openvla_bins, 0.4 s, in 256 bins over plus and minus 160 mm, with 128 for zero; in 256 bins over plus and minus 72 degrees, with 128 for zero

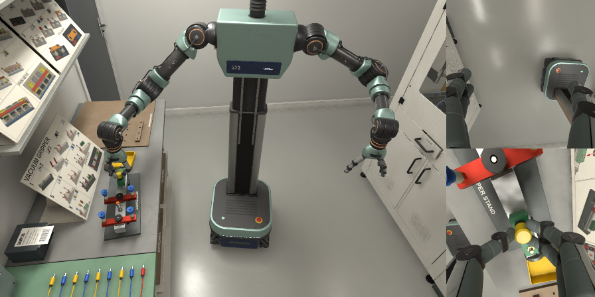R -443 110 1264, -8 74 67, -99 -12 2, 11, tips 0 -14 145, 12 15 146, -12 13 146. L 609 97 1266, -1 75 67, -100 -5 5, 126, tips 0 75 145, 12 -74 147, -12 -74 147. Base. Camera 1046, 1 -75 -66

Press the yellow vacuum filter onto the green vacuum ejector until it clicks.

128 131 131 128 128 128 0 128 128 128 128 128 128 128 128 128 128 128 128 128 128 128 255 128 128 128 128 128 128 128 128 128 128 128 128
